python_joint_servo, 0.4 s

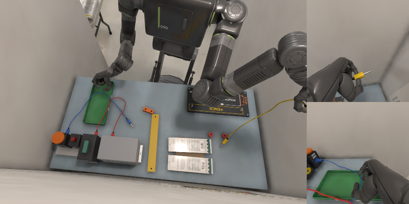R joints -8 14 -16 131 -37 -99 112, 363 -301 107, 60 -3 -80, -5 -100 0, 13, tips 17 27 107, 17 67 108, 7 43 74, -10 40 66, -22 40 59. L joints 69 -1 30 121 -73 -107 31, 354 509 457, 51 22 -83, 40 -92 0, 3, tips 18 -34 106, 18 -58 108, 6 -45 62, -10 -43 56, -22 -42 51. Torso joints 347. Base. Camera 682 132 971, -37 -14 -92, -34 94 -1
right.servo_j([-0.139, 0.245, -0.273, 2.280, -0.652, -1.728, 1.959])
right.gripper.move(0.013)
right.move_thumb(0.017, 0.027, 0.107)
right.move_index(0.017, 0.067, 0.108)
right.move_middle(0.007, 0.043, 0.074)
right.move_ring(-0.010, 0.040, 0.066)
right.move_little(-0.022, 0.040, 0.059)
left.servo_j([1.208, -0.022, 0.530, 2.108, -1.280, -1.865, 0.534])
left.gripper.move(0.003)
left.move_thumb(0.018, -0.034, 0.106)
left.move_index(0.018, -0.058, 0.108)
left.move_middle(0.006, -0.045, 0.062)
left.move_ring(-0.010, -0.043, 0.056)
left.move_little(-0.022, -0.042, 0.051)
torso.move(0.347)
base.move(0.000, 0.000, 0.000)

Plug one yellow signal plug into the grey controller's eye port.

right.servo_j([-0.138, 0.245, -0.272, 2.282, -0.651, -1.730, 1.957])
right.move_thumb(0.017, 0.028, 0.106)
right.move_little(-0.021, 0.040, 0.059)
left.servo_j([1.187, -0.023, 0.494, 2.139, -1.230, -1.858, 0.600])
left.gripper.move(0.000)
left.move_thumb(0.019, -0.042, 0.102)
left.move_index(0.020, -0.049, 0.103)
left.move_middle(0.006, -0.044, 0.063)
